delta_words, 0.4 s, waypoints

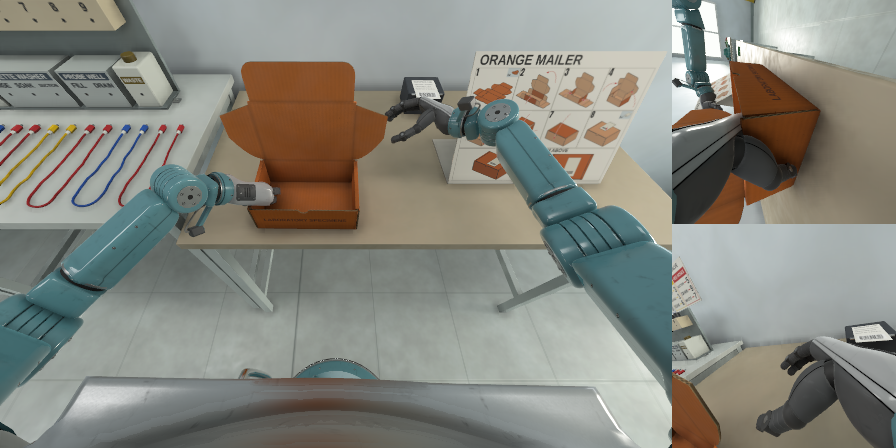R 144 371 537, -87 50 0, -4 -7 100, 72, tips 15 3 125, 21 90 125, 4 91 125. L -187 478 404, -10 74 67, -99 -9 -5, 3, tips 14 -38 123, 21 -56 124, 4 -56 125. Base. Head 1 57. Camera 501, 0 84 55, 100 0 0

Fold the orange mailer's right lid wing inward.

R left 44 down 4 near 10 cw 1 open 1t500500500i500500500m500500501 L left 3 down 12 tipaway 1 close 3t506465481i499519491m501514493 B500500500
